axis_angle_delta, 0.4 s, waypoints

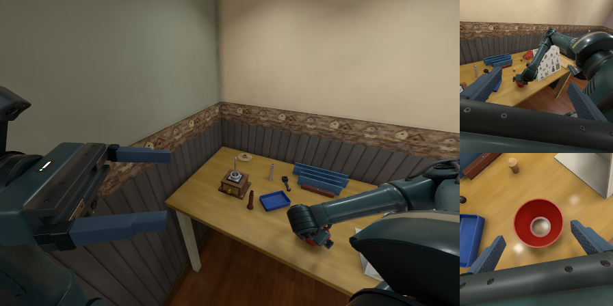R 279 -431 88, 11 -61 -79, -99 -17 -1, 110. L 290 -14 468, -14 -97 -22, -99 15 -2, 110. Base. Camera 111 -37 613, 77 -34 -54, -41 -91 0

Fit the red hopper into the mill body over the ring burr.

right position: 0.1 -3.5 -3.6
left position: 0.0 0.0 0.0
